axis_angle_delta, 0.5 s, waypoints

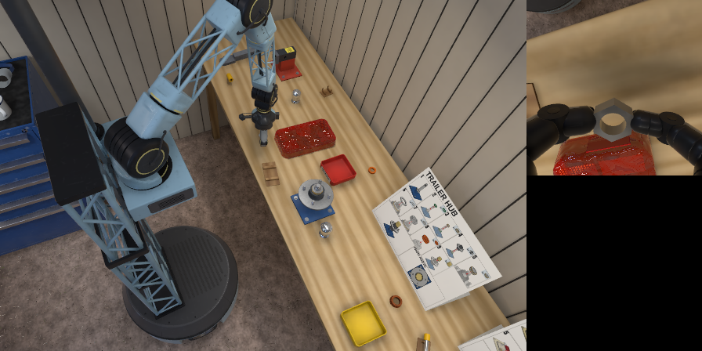R 571 193 909, 0 0 -100, 41 91 0, 30, tips 0 -29 157, 30 115 165, 0 25 159, -30 114 165. Base. Camera 73 -709 2212, 26 46 -85, 89 -45 3

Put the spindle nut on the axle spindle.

position: 0.5 -4.7 5.1; rotation: -0.01 0.01 1.00 21.7; gripper: 1.5; thumb: 0.0 0.9 -0.3; index: 0.0 -1.5 1.0; middle: 0.0 -1.4 -0.6; ring: 0.0 -1.5 1.0
base: 0.0 0.0 0.0
